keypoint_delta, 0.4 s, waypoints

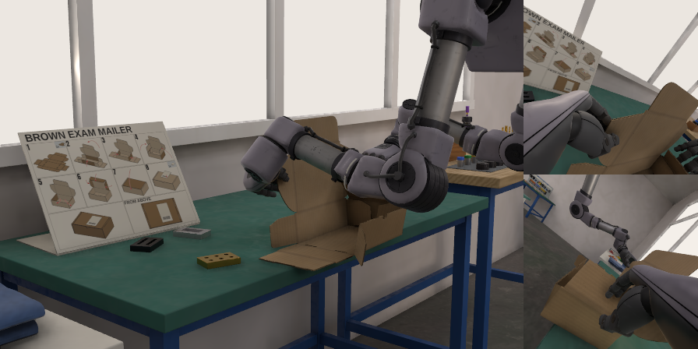R 287 319 1715, -30 91 -29, -60 -42 -68, 39, tips 17 32 125, 23 79 128, 5 92 125, -15 96 122, -38 95 107. L 46 258 1539, 60 42 68, 75 0 -66, 0, tips 16 -41 123, 21 -54 125, 5 -52 125, -11 -51 121, -29 -50 109. Base. Camera 1221, 0 16 99, 100 0 0

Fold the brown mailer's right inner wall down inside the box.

R485518479514506521499503499t499483500i500501496m500486500r502483500l503487502 L514505489497502504497500504t503468483i498520490m500512494r500504498l500500500 B500500500
